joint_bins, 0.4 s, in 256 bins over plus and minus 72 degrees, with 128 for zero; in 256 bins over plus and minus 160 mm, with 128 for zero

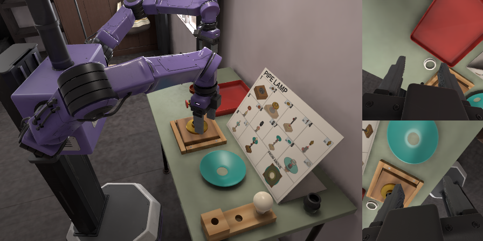R joints 138 20 49 94 -20 -86 105, 496 -92 994, 1 0 -100, -50 -86 0, 70. L joints 134 58 49 87 76 109 -151, 525 389 995, 1 0 -100, 69 -73 0, 59. Torso joints 670. Base. Camera 471 -726 1545, -6 76 -65, 100 4 -5

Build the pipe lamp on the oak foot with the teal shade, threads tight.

130 129 128 131 128 129 129 190 131 130 128 132 127 129 129 159 128 195 131 138
